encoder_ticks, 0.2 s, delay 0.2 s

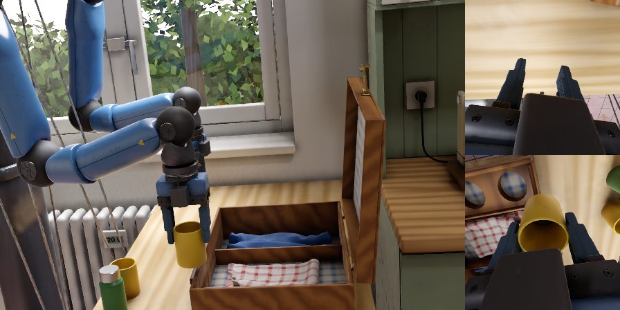R joints -1 7 103 0 -110 79, 470 -206 179, 0 0 -100, -98 -21 0, 60. L joints -3 -19 121 0 -102 1, 317 205 139, 1 0 -100, -3 -100 0, 44. Torso joints 841. Base. Camera 943 -1198 659, -33 90 -28, 94 32 -10
2033,2125,3223,2049,795,2948,60,2019,1833,3430,2049,885,2056,44,841,0,0,2048

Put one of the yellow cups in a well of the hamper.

2038,2221,3091,2048,833,2942,55,2019,1833,3430,2049,885,2056,44,841,0,0,2048
